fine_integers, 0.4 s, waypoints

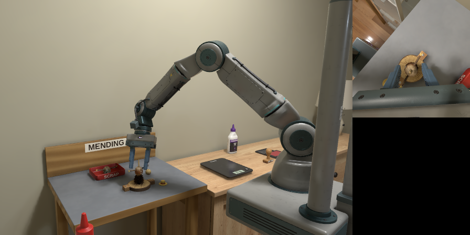R 520 312 86, -25 32 -91, 79 62 0, 46. Base. Camera -327 861 462, 74 -65 -18, -66 -75 1
51972,31160,8603,-12070,-24754,-2612,4642,0,0,0

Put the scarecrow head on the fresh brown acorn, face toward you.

53725,28690,11110,-15120,-23730,-2616,4342,-5,0,-4
